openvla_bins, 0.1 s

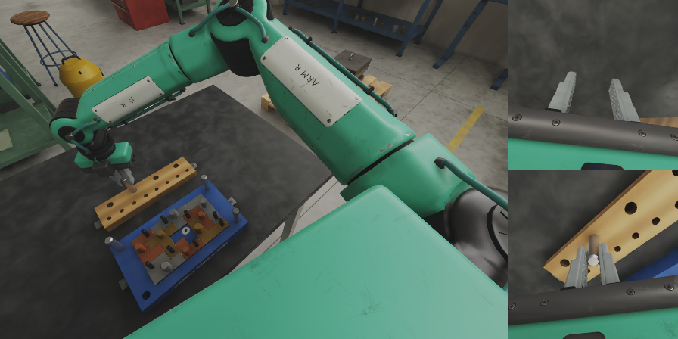R -357 30 598, -1 61 79, 98 -14 12, 15. L -543 126 435, -1 60 80, 51 69 -52, 45. Base. Camera 571, 0 -61 -79

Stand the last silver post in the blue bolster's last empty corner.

128 123 121 128 128 128 0 128 128 128 128 128 128 104 128 128 128
